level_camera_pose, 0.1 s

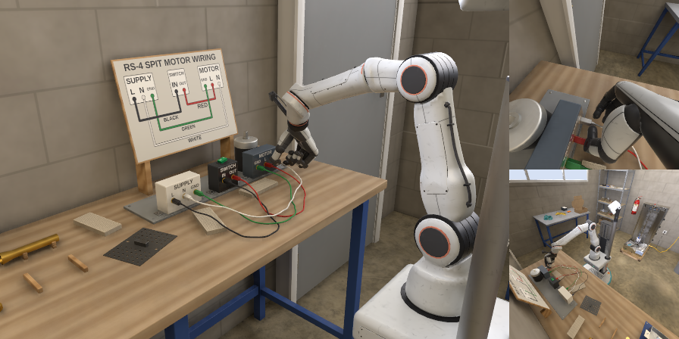R 83 522 1393, -49 86 11, 70 31 64, 7, tips 24 46 155, 25 88 157, 9 61 103, -14 57 88, -31 56 81. Base. Camera 1407, 0 36 93, 100 1 0
R521630598451586511570531564007t500500500i500500500m500500500r500500500l500500500 B500500500

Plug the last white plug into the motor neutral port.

R521630598451586511570531564006t500502500i500498500m500501502r500500504l501500504
